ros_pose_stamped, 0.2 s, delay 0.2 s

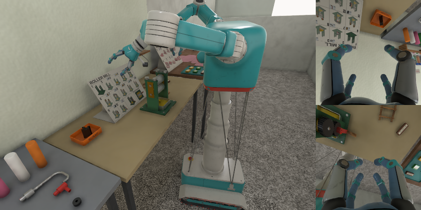R 320 -280 318, 0 -1 -100, -61 -79 1, 39, tips 0 -26 123, 26 0 123, 0 26 123, -26 0 123. L 545 237 382, 77 10 -63, -53 66 -54, 96, tips 0 55 123, 55 0 123, 0 -55 123, -55 0 123. Base. Camera 152 1015 619, 22 -84 -49, -97 -22 -6
right_pose: {position: {x: 0.3198, y: -0.2799, z: 0.3179}, orientation: {x: 0.946, y: -0.325, z: 0.002, w: 0.004}}
right_gripper: {position: 0.0391}
right_thumb: {thumb_x: 0.0000, thumb_y: -0.0263, thumb_z: 0.1229}
right_index: {index_x: 0.0264, index_y: 0.0000, index_z: 0.1231}
right_middle: {middle_x: 0.0000, middle_y: 0.0262, middle_z: 0.1231}
right_ring: {ring_x: -0.0261, ring_y: 0.0000, ring_z: 0.1231}
left_pose: {position: {x: 0.5454, y: 0.2372, z: 0.3816}, orientation: {x: -0.392, y: 0.814, z: -0.136, w: 0.407}}
left_gripper: {position: 0.0962}
left_thumb: {thumb_x: 0.0000, thumb_y: 0.0547, thumb_z: 0.1233}
left_index: {index_x: 0.0551, index_y: 0.0000, index_z: 0.1230}
left_middle: {middle_x: 0.0000, middle_y: -0.0550, middle_z: 0.1235}
left_ring: {ring_x: -0.0547, ring_y: 0.0000, ring_z: 0.1233}
base: {forward: 0.0000, left: 0.0000, turn_left: 0.000}

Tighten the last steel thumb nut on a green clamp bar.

finished: true
